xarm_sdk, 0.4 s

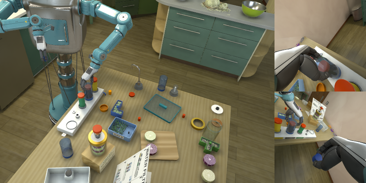R 376 12 280, 0 0 -100, 96 28 0, 22, tips 15 25 124, 21 63 125, 4 62 125. L 471 291 152, 0 0 -100, -82 58 0, 51, tips 15 -15 124, 21 -81 125, 3 -81 125. Base. Camera 1531 534 1146, -72 6 -69, -1 100 9
right.set_servo_cartesian([376.2, 12.2, 279.6, -179.9, 0.0, 106.0])
right.set_gripper_position(198)
right.move_thumb(14.9, 24.9, 124.0)
right.move_index(21.0, 62.5, 125.2)
right.move_middle(3.7, 62.0, 124.8)
left.set_servo_cartesian([471.3, 290.6, 151.5, -180.0, 0.2, -125.1])
left.set_gripper_position(454)
left.move_thumb(14.7, -15.0, 124.3)
left.move_index(20.6, -81.3, 125.3)
left.move_middle(3.5, -81.1, 125.1)
base.move(0.0, 0.0, 0.0)

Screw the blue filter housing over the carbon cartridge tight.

right.set_servo_cartesian([375.9, 12.2, 279.7, -179.9, 0.0, 106.0])
right.set_gripper_position(66)
right.move_thumb(15.6, 40.1, 120.0)
right.move_index(20.6, 51.6, 121.3)
right.move_middle(4.4, 56.2, 122.2)
left.set_servo_cartesian([470.8, 289.2, 151.5, -180.4, -0.1, -151.5])
left.set_gripper_position(322)
left.move_thumb(17.4, -40.8, 119.2)
left.move_index(20.0, -62.8, 122.4)
left.move_middle(4.5, -69.6, 122.9)
base.move(-0.2, 0.1, 0.0)
